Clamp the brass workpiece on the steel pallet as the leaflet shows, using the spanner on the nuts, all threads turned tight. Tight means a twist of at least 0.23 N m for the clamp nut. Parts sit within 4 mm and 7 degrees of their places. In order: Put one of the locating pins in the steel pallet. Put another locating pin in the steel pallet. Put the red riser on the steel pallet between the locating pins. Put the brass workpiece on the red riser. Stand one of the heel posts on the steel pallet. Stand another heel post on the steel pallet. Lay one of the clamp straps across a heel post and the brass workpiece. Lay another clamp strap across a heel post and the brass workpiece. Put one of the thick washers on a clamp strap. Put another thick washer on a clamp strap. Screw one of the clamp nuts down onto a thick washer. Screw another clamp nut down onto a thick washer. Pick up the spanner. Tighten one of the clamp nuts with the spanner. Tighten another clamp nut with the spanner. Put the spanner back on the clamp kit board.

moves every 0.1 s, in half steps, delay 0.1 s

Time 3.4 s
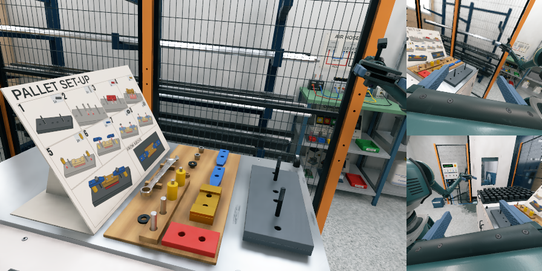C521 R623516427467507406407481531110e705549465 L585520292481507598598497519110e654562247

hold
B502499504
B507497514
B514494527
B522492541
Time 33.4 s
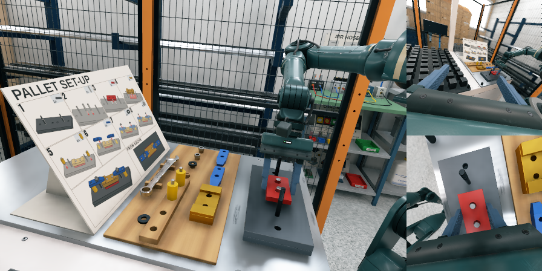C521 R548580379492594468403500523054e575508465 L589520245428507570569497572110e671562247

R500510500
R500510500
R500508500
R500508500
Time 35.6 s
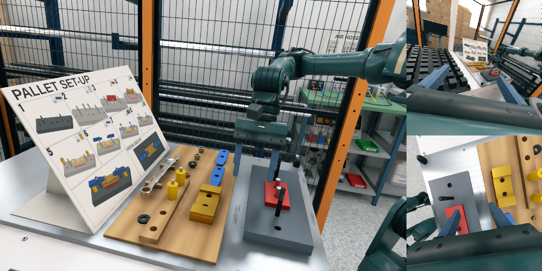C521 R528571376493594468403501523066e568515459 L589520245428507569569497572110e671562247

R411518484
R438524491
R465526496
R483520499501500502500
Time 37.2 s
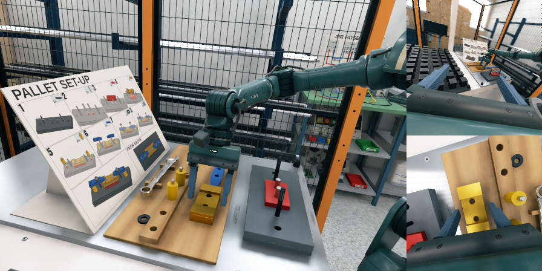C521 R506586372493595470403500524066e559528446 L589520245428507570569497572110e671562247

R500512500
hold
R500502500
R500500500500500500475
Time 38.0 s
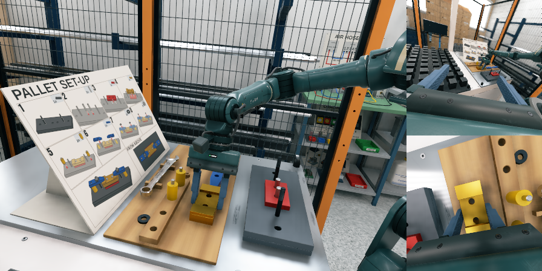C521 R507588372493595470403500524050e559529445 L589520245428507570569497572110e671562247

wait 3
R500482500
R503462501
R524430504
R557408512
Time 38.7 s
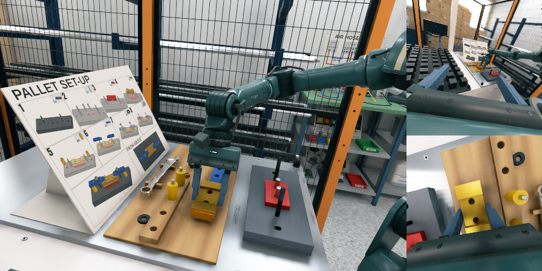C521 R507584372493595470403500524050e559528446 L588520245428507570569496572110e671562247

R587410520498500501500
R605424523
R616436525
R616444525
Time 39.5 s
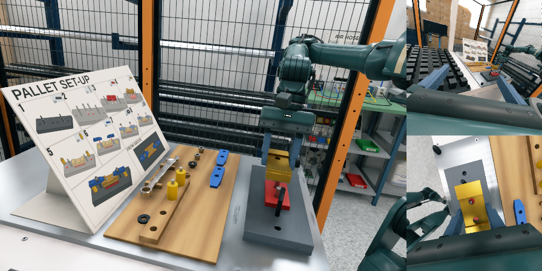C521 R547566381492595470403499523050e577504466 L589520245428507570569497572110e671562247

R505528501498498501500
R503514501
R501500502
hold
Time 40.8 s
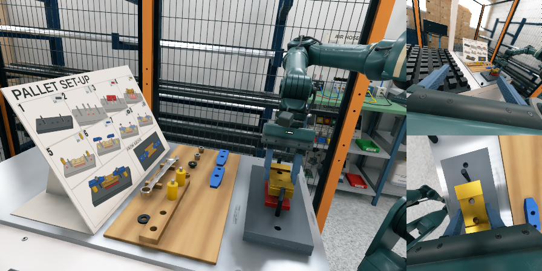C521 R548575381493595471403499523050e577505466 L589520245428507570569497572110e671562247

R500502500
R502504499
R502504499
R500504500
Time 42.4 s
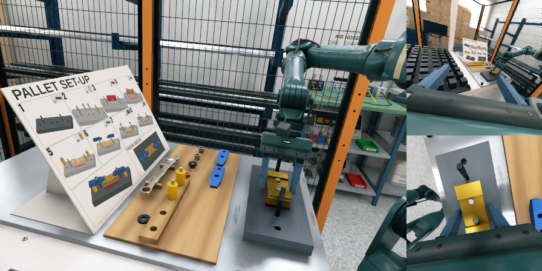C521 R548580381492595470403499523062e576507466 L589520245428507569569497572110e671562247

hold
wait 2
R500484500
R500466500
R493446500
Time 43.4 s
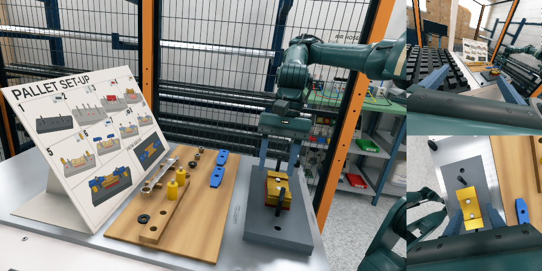C521 R539567382490595470404499529044e575506465 L589520245428507570569497572110e671562247

R372492517498528501500
R375496518498526501500
R375496518498526501500e457538461
R381500516499528503500
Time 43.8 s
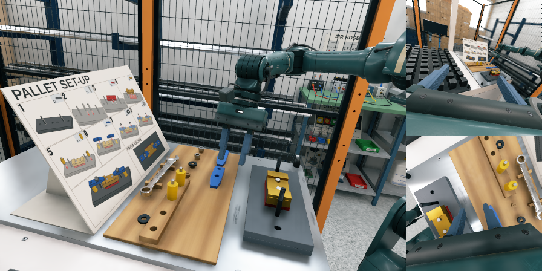C521 R512565386485594471412501547040e567515459 L589520245428507569569497572110e671562247

R390502516499528503500
R418506512501518502500
R446508507501508502500
R472510503
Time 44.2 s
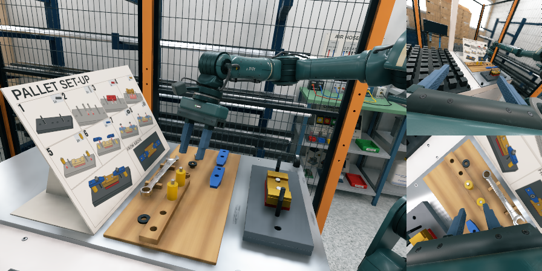C521 R492566389481594473420501560040e560520450 L589520245428507569569497572110e671562247

R488510503
hold
R500504500
hold
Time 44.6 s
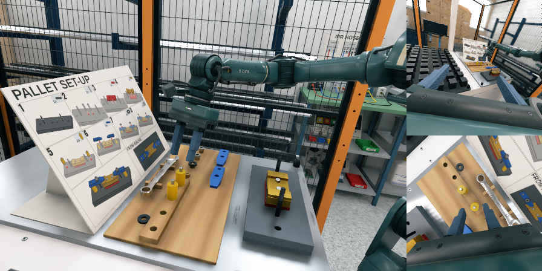C521 R490568389480594473420501561040e560521450 L589520245428507570569497572110e671562247

hold
R498516497
R499532494501500502500
R499542494
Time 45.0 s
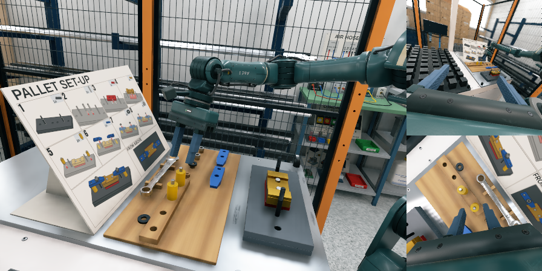C521 R490570389480594473420500561040e560521450 L589520245428507570569497572110e671562247

R498542497
R500542500
R500538500
R500530500
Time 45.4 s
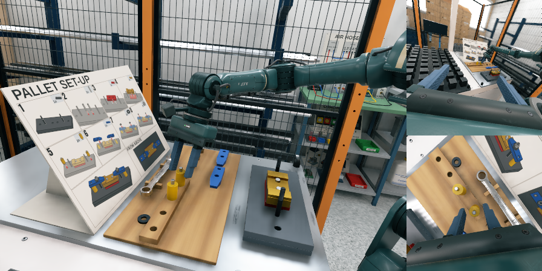C521 R489580388479594474421500561040e560524448 L589520245428507570569497572110e671562247

R500518500
R500508500
hold
hold
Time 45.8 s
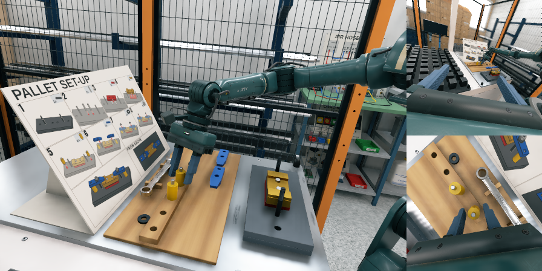C521 R489582388479594474421500561040e560525448 L589520245428507570569497572110e671562247

R500500500500500500475
hold
hold
hold
hold
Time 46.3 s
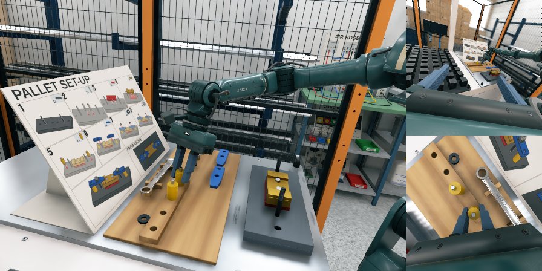C521 R489582388479594474421500561023e560525448 L589520245428507570569497572110e671562247

hold
hold
R500500500500500500490
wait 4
R500484500
R503468498
R519450486
R541448471
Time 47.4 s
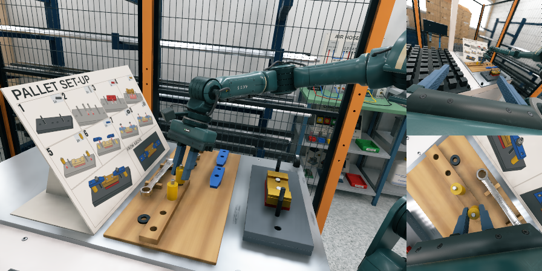C521 R490578388479594474421500561023e560523449 L589520245428507570569497572110e671562247

R569462451
R592484437
R604496429
R603498428
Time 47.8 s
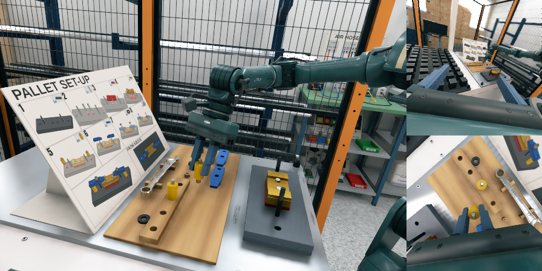C521 R503572378479594474421499561023e562522451 L589520245428507570569497572110e671562247

R603500428
R602502429
R597504432
R589506439
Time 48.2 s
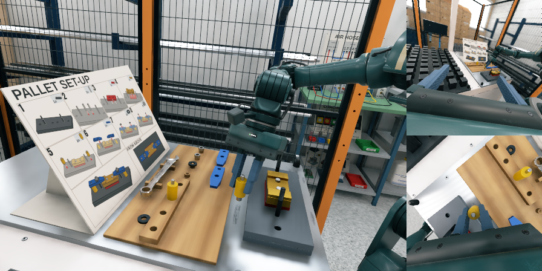C521 R528572361479594474421499561023e559527447 L589520245428507570569497572110e671562247

R566508455
R541512471
R521514485e494508487
R509510492
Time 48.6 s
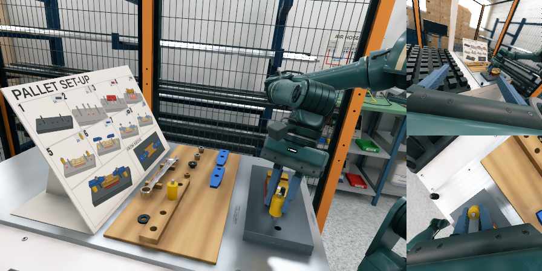C521 R540574353479594474421500561023e558531442 L589520245428507570569497572110e671562247

R502504499
R500502500
hold
hold
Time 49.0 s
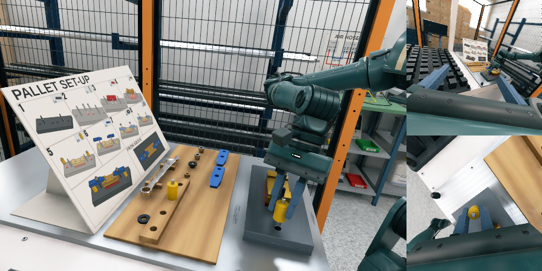C521 R541575352480594474421500561023e557532441 L589520245428507570569497572110e671562247

hold
R503502501501500502500
R503506501
R503510501
R500510500498500501500
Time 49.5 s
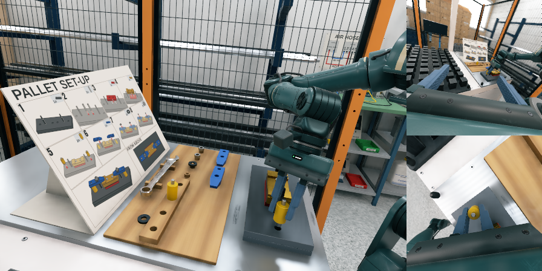C521 R541576352479594474420499561023e557532441 L589520245428507570569497572110e671562247

R500510500
R501510502
R500510500
R500512500
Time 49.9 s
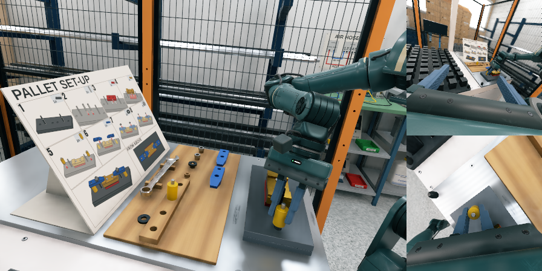C521 R541579353479594474420499561023e558533442 L589520245428507570569497572110e671562247

R500510500
R500508500
hold
hold
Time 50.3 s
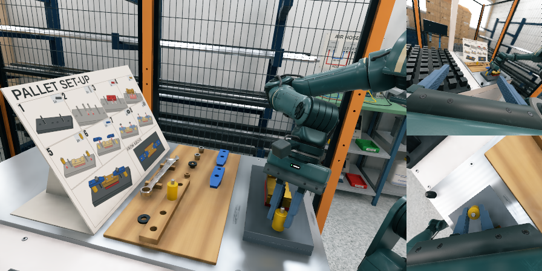C521 R541581352479594474420499561023e559533442 L589520245428507570569497572110e671562247

hold
R500500500500500500513
hold
hold
R500500500
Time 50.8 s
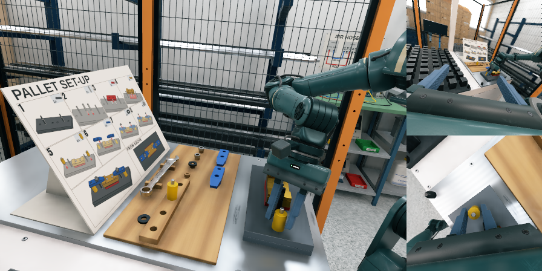C521 R541581352479594474420499561036e559534442 L589520245428507570569497572110e671562247

hold
hold
R500486500
R500470500
R500452500
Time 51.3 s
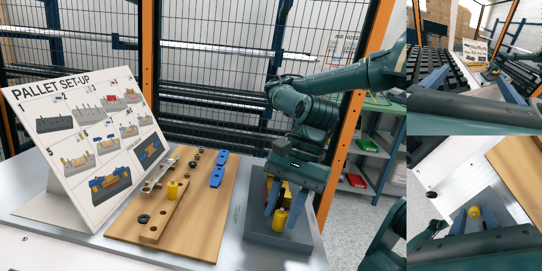C521 R541578352479594473420499561036e558533442 L589520245428507570569497572110e671562247

R496442500501500502504
R473442509
R447452521502500499500
R418470531
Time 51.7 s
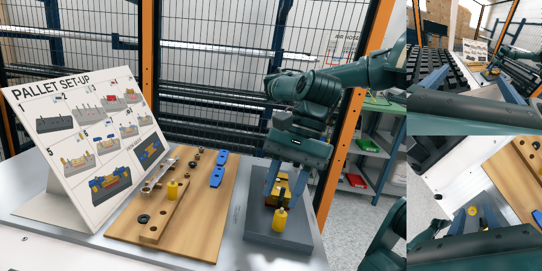C521 R536566354478594474420498561040e556528442 L589520245428507570569497572110e671562247

R399488538
R391498543
R389500544500500500500
R390498542
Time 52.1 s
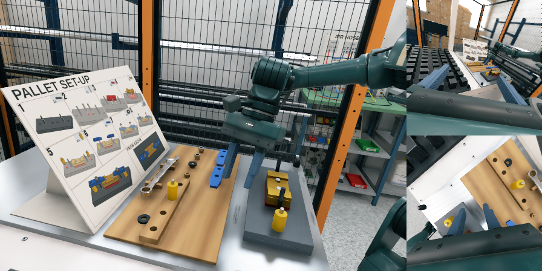C521 R516565362479594474420499561040e557525444 L589520245428507569569497572110e671562247

R391500541500500500500
R399502538500500500500
R411506535502500499500
R436508525
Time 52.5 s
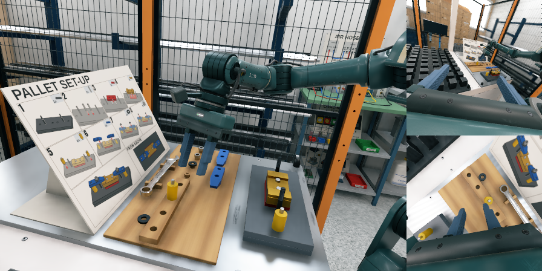C521 R494565370480594474420500560040e554524441 L589520245428507569569497572110e671562247

R458510516
R478510506
R492510502
R498508501
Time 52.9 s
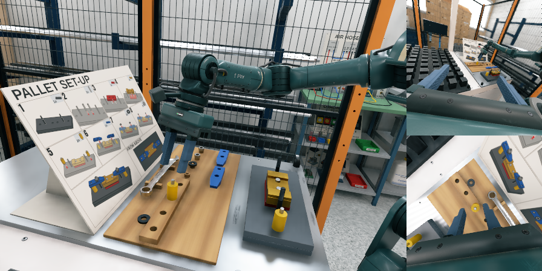C521 R486567373480595474420500560040e552525437 L589520245428507569569497572110e671562247

hold
hold
hold
R502516499498500501500
R502532499
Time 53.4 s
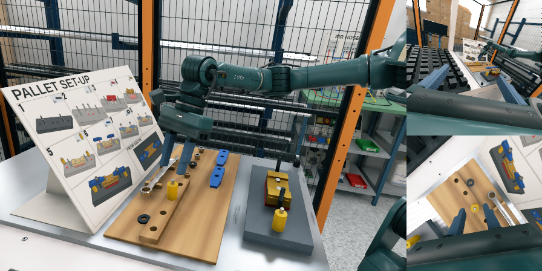C521 R486568374480595474420499560040e553526437 L589520245428507570569497572110e671562247

R502542499
R501544497
R500544500
R500540500
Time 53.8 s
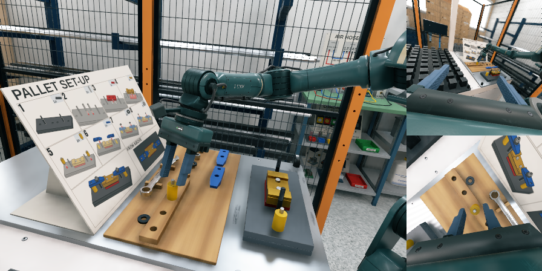C521 R486575373480594474420500560040e553528437 L589520245428507570569497572110e671562247

R500528500
R500518500
R500508500
hold
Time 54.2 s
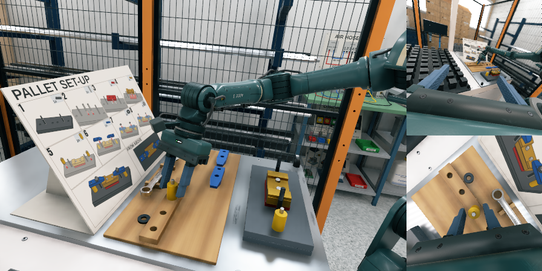C521 R486582373480594474420500560040e554530437 L589520245428507570569497572110e671562247

R500500500
R500500500499500498475
hold
hold
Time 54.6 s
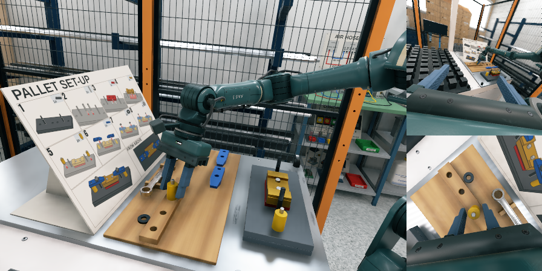C521 R486582373480594474420500560033e554530437 L589520245428507570569497572110e671562247

hold
hold
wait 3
R500484500
R503466501
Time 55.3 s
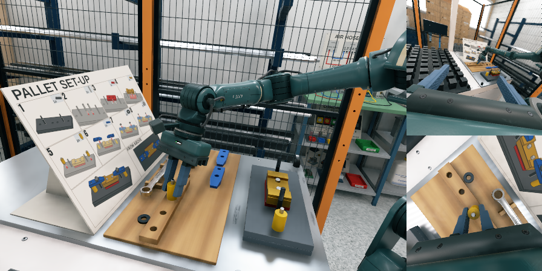C521 R486582373480594474420500560023e554530437 L589520245428507570569497572110e671562247

R518448510
R542442523500496500500
R572452538500492500500
R598468550500488500500
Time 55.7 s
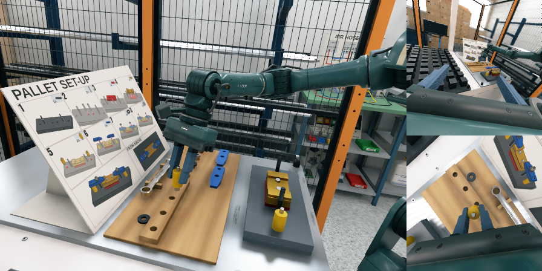C521 R490573375480594473420500560023e555526442 L589520245428507570569497572110e671562247

R609478555500486500500
R612480556499488498500
R613482555499488498500
R614482557501488497500
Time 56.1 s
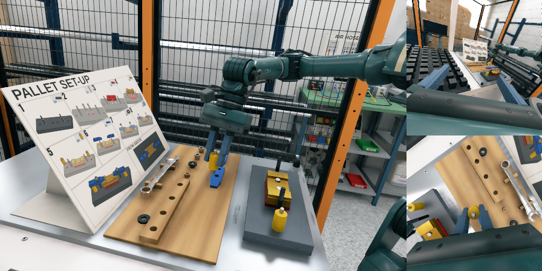C521 R512567387482594472415499552023e569514460 L589520245428507570570497572110e671562247

R614482557501488497500
R612484556499488498500e600386530
R612490556500486500500e608398519
R608500554500486500500
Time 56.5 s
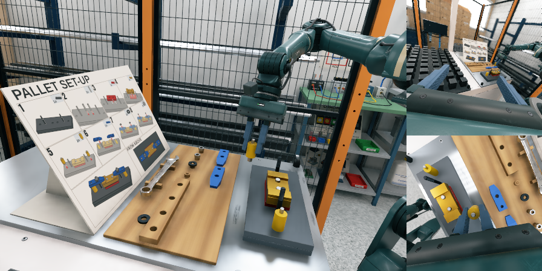C521 R535563398484594471411499545023e589489471 L589520245428507570569497572110e671562247

R587524543499490498500
R561548531499494498500
R532554518
R514546508
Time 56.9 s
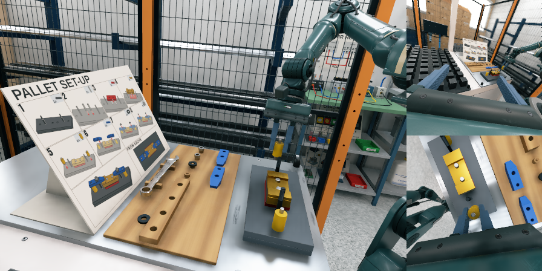C521 R554568408486594469407499538023e604476471 L589520245428507570569497572110e671562247

R504530502
R501516502
R500506500
hold
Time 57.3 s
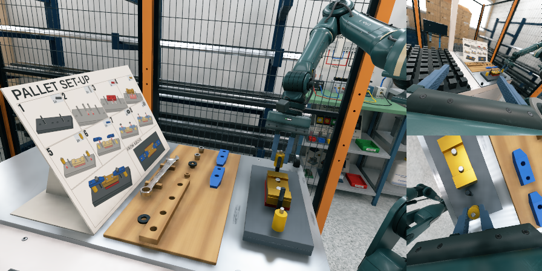C521 R555575409487594469407499537023e601477471 L589520245428507570569497572110e671562247

hold
hold
R498500501
R497504502
R494506501
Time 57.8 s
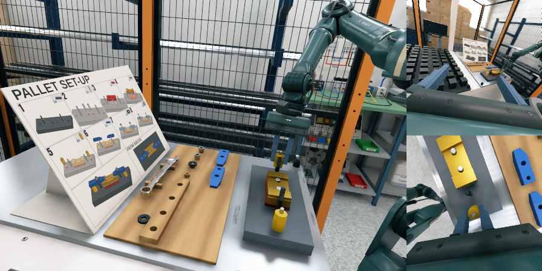C521 R555576409487594469407499537023e600478471 L589520245428507570569497572110e671562247

R494506501502500499500
R496506500
R500508500
R500510500
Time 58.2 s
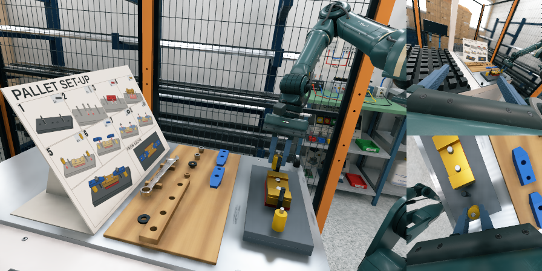C521 R554577409487595470407499537023e599479471 L589520245428507570569497572110e671562247

R500508500
R500508500
R500508500
R500508500
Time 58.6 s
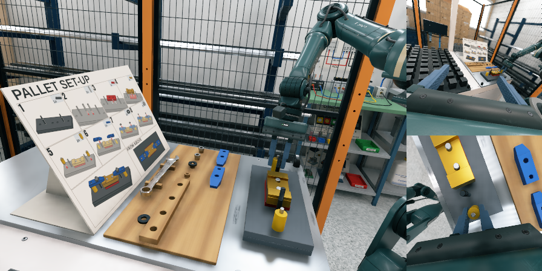C521 R554580409487595470407499538023e597480471 L589520245428507570569497572110e671562247

R500508500
R500506500
hold
hold
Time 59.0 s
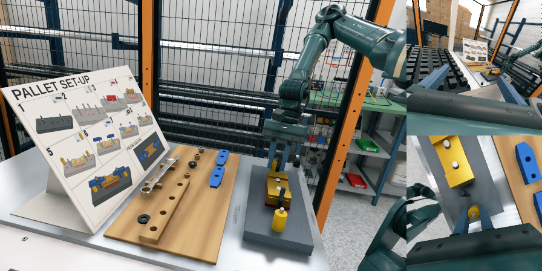C521 R554581409487595470407499537023e597481471 L589520245428507570569497572110e671562247

R500500500500500500513
hold
hold
hold
hold
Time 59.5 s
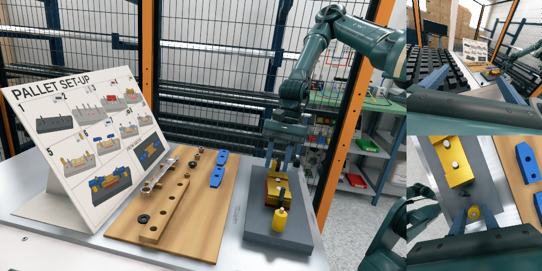C521 R554581409487595470407499537036e596481471 L589520245428507570569497572110e671562247

hold
R500486500
R500468500
R500452500
R496442500500500500510
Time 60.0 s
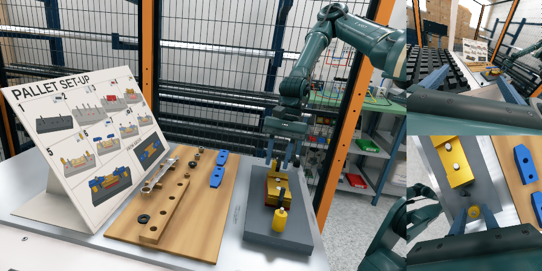C521 R554578409487595470407499538036e598479471 L589520245428507570569497572110e671562247

R475440497
R447448495499496498500
R418476492501492497500
R393502490502488499500
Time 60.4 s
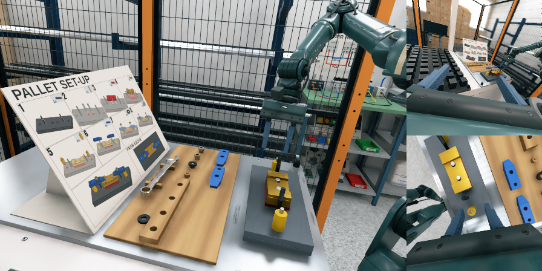C521 R549566409488595470407500537046e602477471 L589520245428507570569497572110e671562247

R384520486502486499500
R387528487502486499500
R404540488503490501500
R425550492503492501500
